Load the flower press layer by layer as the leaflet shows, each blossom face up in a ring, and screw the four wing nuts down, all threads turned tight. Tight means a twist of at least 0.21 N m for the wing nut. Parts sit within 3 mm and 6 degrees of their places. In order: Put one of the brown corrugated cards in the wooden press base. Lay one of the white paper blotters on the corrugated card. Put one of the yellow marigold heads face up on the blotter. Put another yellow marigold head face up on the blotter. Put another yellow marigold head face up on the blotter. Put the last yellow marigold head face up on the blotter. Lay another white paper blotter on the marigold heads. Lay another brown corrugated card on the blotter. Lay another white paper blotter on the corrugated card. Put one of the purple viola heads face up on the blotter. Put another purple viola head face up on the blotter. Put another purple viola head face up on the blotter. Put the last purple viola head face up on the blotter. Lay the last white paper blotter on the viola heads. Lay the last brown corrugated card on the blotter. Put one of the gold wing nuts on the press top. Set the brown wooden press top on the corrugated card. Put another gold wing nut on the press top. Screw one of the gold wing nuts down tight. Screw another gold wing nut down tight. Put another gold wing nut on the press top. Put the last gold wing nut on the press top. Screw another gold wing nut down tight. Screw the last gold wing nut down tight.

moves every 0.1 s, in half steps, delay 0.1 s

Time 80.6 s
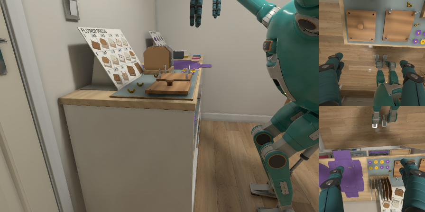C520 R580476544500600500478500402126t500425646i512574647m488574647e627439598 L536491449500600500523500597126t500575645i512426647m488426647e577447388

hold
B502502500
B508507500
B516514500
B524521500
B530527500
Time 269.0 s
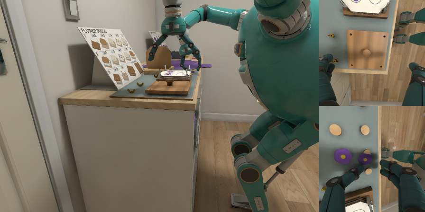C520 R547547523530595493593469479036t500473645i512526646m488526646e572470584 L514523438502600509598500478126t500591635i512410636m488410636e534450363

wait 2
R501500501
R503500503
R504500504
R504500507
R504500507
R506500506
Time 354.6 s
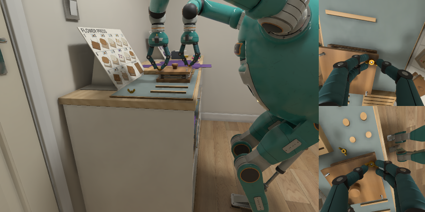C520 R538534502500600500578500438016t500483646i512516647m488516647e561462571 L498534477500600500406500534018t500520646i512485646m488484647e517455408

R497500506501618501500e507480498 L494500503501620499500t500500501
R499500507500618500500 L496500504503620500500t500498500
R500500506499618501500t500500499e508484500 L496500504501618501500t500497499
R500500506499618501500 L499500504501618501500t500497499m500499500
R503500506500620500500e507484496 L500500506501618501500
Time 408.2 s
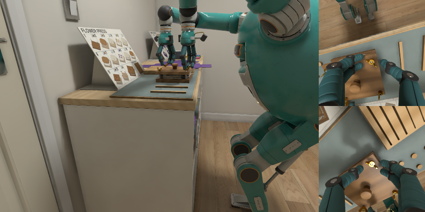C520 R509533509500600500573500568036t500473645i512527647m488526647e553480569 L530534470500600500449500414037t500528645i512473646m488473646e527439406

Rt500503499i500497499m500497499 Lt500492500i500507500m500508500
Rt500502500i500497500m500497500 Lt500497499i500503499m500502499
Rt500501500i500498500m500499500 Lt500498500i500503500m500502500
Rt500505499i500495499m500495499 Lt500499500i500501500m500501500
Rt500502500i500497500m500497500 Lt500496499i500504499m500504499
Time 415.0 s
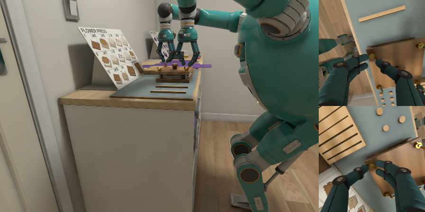C520 R508530511500600500591500458015t500483646i512516646m488516646e554477569 L530531472500600500405500531016t500517645i512484646m488484646e521447403

R494510500500418500500e499506499 L496510501500422500500e511482511
R497510500500452500500 L497510500500454500500e507488510
R500510500500484500500 L499510499
R503510500500524500500 L501510499500526500500
R503508500500574500500 L504508499500574500500
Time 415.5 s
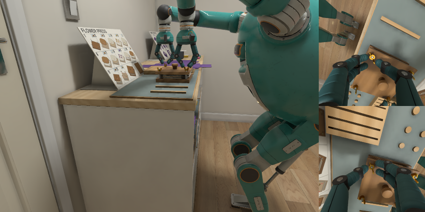C520 R508533511500600500600500504015t500483646i512516646m488516646e554478569 L529533472500600500401500488016t500517645i512484646m488484646e522445404

R504502499500608500500 L507504498500606500500
R506500497500618500500e503490500 L506500497500618500500e487524493
R506500497501618501500 L506500497500618500500
R504500496501618501500t500500499 L504500496501618501500t500499501i500500501
R503500494500618500500m500499500e500488497 L503500494501620499500e490522487
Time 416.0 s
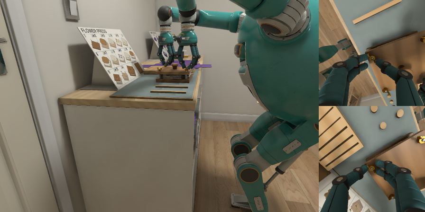C520 R509534511500600500556500417016t500483646i512516646m488517647e554477569 L531534471500600500437500578017t500518645i512484646m488484646e518453402

R501500493499618501500 L503500494500620500500
R500500494500620503500 L501500496500618500500
R500500494500620500500t500502500e498486493 L500502494500618500500i500501499e490524490
R497500494500618500500t500501499 L497502494500618500500
R496498496500620500500t500504499i500498500m500496499 L497500494500620500500e493518490
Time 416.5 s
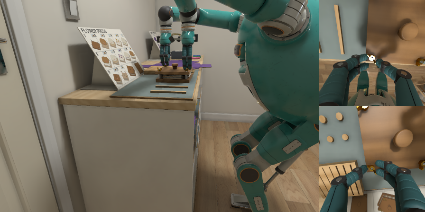C520 R509534509500600500450500414017t500482645i512516646m488517647e554473568 L531534470500600500543500590017t500518646i512483647m488484646e515459399

R496500496499620501500t500507498i500495499m500494498 L496500496501620499500t500498499
R494500497500618503500t500507498m500493498e500486494 L494500497503618500500i500502500
R493500499501618501500t500505498m500495498 L493500499501618501500e494518494
R494498500500620500500t500503499m500497499 L493500499500618500500
R496496501t500501500m500499500 L496498499500568500500t500498499
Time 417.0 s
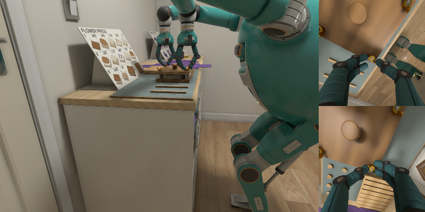C520 R508534508500600501400500508009t500486644i512512645m488513646e554470566 L529534469500600500600500501017t500517646i512483647m488484646e514465398

R500494500500476500500i500501500 L500494500500478500500i500502499
R504490499500414500500t500500501m500500501 L504490501500414500500e509476506
R506490500500392500500t500497501i500504501m500503501 L506490500500392500500i500500499e511468503
R506490503500388500500i500504501 L506490500500388500500t500501500i500499500e511472505
R506492503500390500500m500503500 L506490503500390500500e509478506
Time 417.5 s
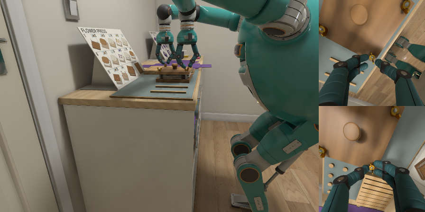C520 R508532508500600500407500464012t500484645i512514646m488514647e554472567 L530532469500600500590500543014t500516645i512485646m488484646e515460398

R506492503500390497500 L504492504499390499500e509478508
R504494504500388497500 L503494506499388499500e510474510
R501498504500384500500 L503498506500384500500
R502500507500382500500e500508503 L503498506500382500500
R500500506501380499500 L500500506499382499500
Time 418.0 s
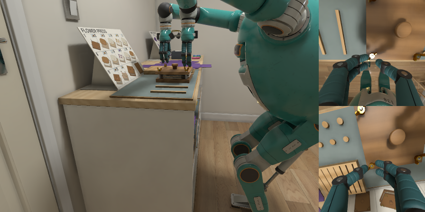C520 R509530509500600500486500401016t500483646i512516646m488516647e555474569 L531531471500600500505500600016t500517645i512484646m488484646e518453400

R499500504500382500500 L497500506499382499500e514472514
R499500504500382500500 L497500506499382501500
R497500506501382499500e499506501 L497500506499380501500
R496502504501382499500 L496502504500382500500
R496506501499392499500 L494506500500394500500
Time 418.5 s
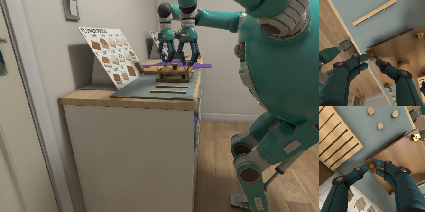C520 R509530511500600500583500444016t500483646i512516646m488516647e554477569 L530531472500600500412500548016t500517645i512484646m488484646e522447403

R496510501499404499500e497510500 L496508501500404500500e513478513
R496510501500426500500 L496510501500426500500e511480511
R497510500501462501500 L497510500500462500500
R500512500500492500500 L501512499500492500500
R503508500500540500500 L503510500500540500500
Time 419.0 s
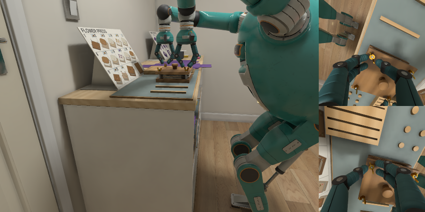C520 R508533511500600500600500506016t500483646i512516646m488516647e554479569 L529533472500600500401500486016t500517645i512484646m488484646e523443405

R504504499500588500500 L504506499500588500500
R504502499501612501500e503494503 L506502497500612500500
R506502497501618501500 L506500497500618500500e487522490
R504500496500618500500 L506500497500618500500t500499500
R504500496499620501500m500499500 L504500496500620500500
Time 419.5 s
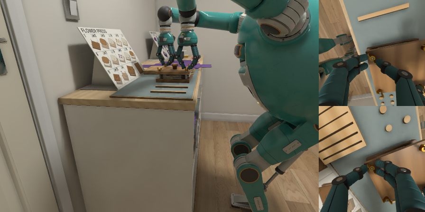C520 R509534511500600501568500427017t500482646i512516646m488517647e554478569 L530534472500600500426500567017t500518645i512484646m488484646e519450403

R503502494500620500500e500488497 L503502494501620499500e488524486
R501500493500618500500t500502499 L501500493501618499500
R498498493501618501500 L500500494500618500500i500501500
R499500496500620500500e499488496 L500500494501618501500t500498500e491522492
R497500494499620501500 L497500494501620501500
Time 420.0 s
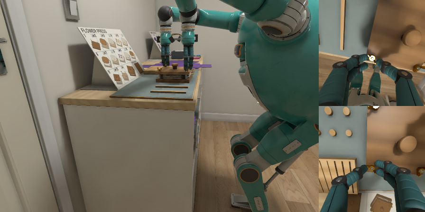C520 R509534509500600501464501407017t500482646i512516646m488517647e554475568 L531534470500600500528500596017t500518646i512483647m488484646e516457400

R497500494500618503500 L497500494500620500500i500501500e493518490
R494500497501618501500 L496500496500618500500
R494500497500618500500m500498499e497488492 L494500497500618500500i500501500
R493500499499618501500t500502499 L493500499500618500500
R494498500500616503500 L493500499500616500500t500498499e494518497
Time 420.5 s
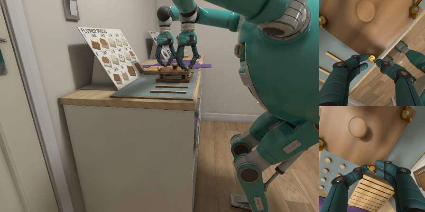C520 R508534508500600500400500492016t500482645i512516646m488516647e554472567 L530534469500600500599500516017t500517646i512483647m488484646e514463398

R496500501500580500500 L494502500500578500500i500502500
R497500500500532500500t500502500 L497500500500532500500
Li500501500
Rm500499500
R500498500500496500500 L500500500500496500500i500500499
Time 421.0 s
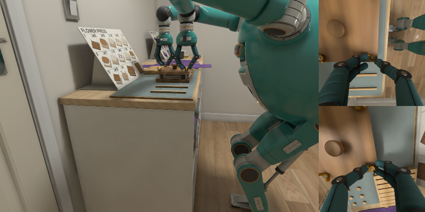C520 R507534508500600500407500538016t500483646i512516646m488516646e554472566 L529534469500600500595500470016t500517646i512484647m488484646e514465398

R501496499500464500500t500502500 L500498500500464500500
R503492500500422500500e501500501 L503494500500420500500e506482500
R506492500500398500500e501498501 L506490500500398500500
R506490500499392499500t500499500m500501500 L506490500500394500500t500501500
R506492503500390497500 L506490503500392500500
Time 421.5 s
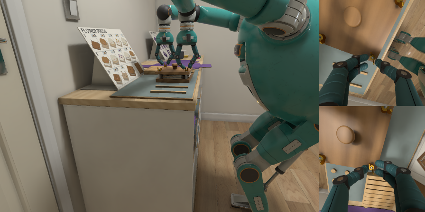C520 R508532508500600500402500479014t500485646i512516646m488515646e554472567 L530533469500600500596500529014t500516645i512484646m488484646e515460398

R504492504501390499500 L504490504500388500500e511472505
R504492504500388500500e501504504 L504492504499386499500e513468507
R504494504500384500500e503504506 L504494504499384499500e511472508
R503496506500382500500 L503498506500382500500
R500500506501382499500 L500500506499382501500
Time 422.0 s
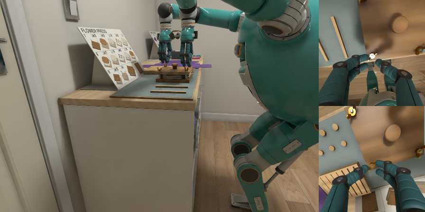C520 R509530509500600500471500404015t500483646i512516646m488516646e555474569 L531531470500600500521500598016t500517645i512484646m488484646e518453400

R499500504501382499500e500508503 L500500506500382500500e513476513
R499500504500382497500 L497500506500382500500
R499500504499382499500 L497500506500382500500e516472513
R496502504500380500500 L496500504499382499500
R496504504500384500500e500508503 L494502503499386499500
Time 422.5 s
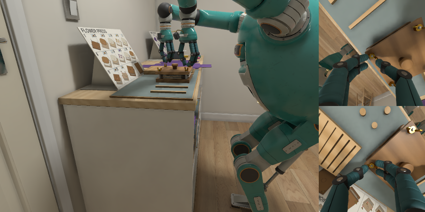C520 R509530511500600500574500432015t500483646i512516646m488516646e554478569 L530531472500600500421500561016t500517645i512484646m488484646e522446403

R496508501500396500500 L496508501500396500500e514476514
R496508501500406500500 L496510501499406501500
R496508501500436500500 L497508500499436501500
R499514501501474499500 L499514499500474500500
R500510500500506500500 L500510500500506500500
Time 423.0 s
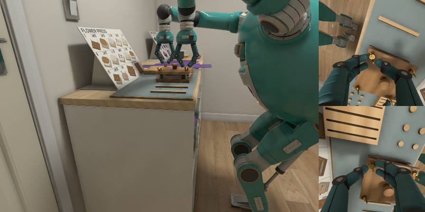C520 R508533511500600500600500505015t500483646i512516646m488516646e554480569 L529533472500600500401500486016t500517645i512484646m488484646e524442406

R504508499500554500500 L503508500500554500500
R506504500501598501500 L506504500501598499500
R504502499501616501500e501492501 L506502497501616499500e486526489
R504500496499618501500 L504500496500618500500
R504500496499618501500e500488497 L504500496501618501500
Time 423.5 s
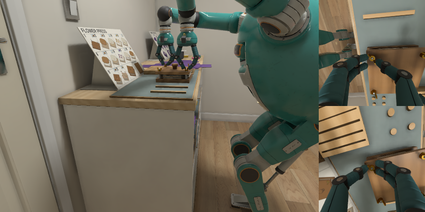C520 R508534511500600500579500438016t500483646i512516646m488517647e554479570 L530535472500600500416500555016t500517645i512484646m488484646e520449404

R503500494500618500500m500499500 L504500496501618501500
R501500493500620500500 L503500494500618500500t500499500i500500501e489522489
R501500493500620500500 L500500494500618500500
R500500494500618500500e499488496 L500500494500620500500e490522487
R497500494500618500500 L498500493500620500500i500502500
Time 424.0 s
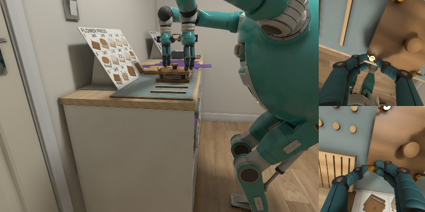C520 R509534509500600500479500402017t500482646i512516646m488517647e554476568 L531535470500600500513500599017t500518646i512483647m488484646e517455400

R497500494500620503500t500501499m500499500 L497500494500618500500e491520489
R496500496500618503500 L496500496501618499500i500502499
R494500497500618500500e500488494 L494500497501618499500t500498500
R494500497500620500500 L494502497500618500500e493520493
R494500500500620500500t500502500m500498500 L493500499501618501500
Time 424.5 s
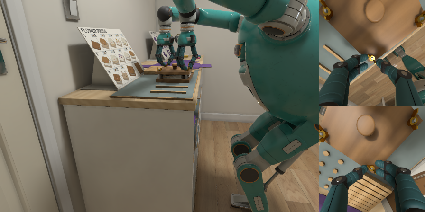C520 R508534508500600500403500477017t500482645i512516646m488516647e553473567 L530535469500600500595500532017t500518646i512484647m488484646e515462398

R494498500499596501500 L494498500501598501500
R499496499500512500500 L499496499500512500500t500498499e501496499
R504492499500430500500m500498499 L503492500499430499500
R506490500500396500500m500500499e503498503 L506490500500396500500t500498499
R506490503500390500500m500501500 L507492501500392500500t500500499i500499500
